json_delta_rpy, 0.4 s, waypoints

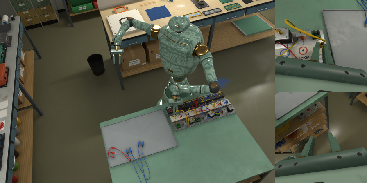R 460 -378 240, 57 41 -71, 58 -82 -1, 40. L 508 314 96, 56 43 -70, 62 -79 1, 10. Base. Camera 1383 877 1640, -43 -48 -77, -66 74 -9

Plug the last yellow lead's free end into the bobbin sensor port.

{"right": {"position": {"x": -0.5, "y": 0.0, "z": -0.6}, "rotation": {"roll": -0.2, "pitch": 0.0, "yaw": 0.0}}, "left": {"position": {"x": -0.3, "y": 0.2, "z": -4.5}, "rotation": {"roll": -0.2, "pitch": 0.0, "yaw": 0.0}, "grip": 0.00}, "base": {"forward": 0.0, "left": 0.2, "turn_left": 0.0}}
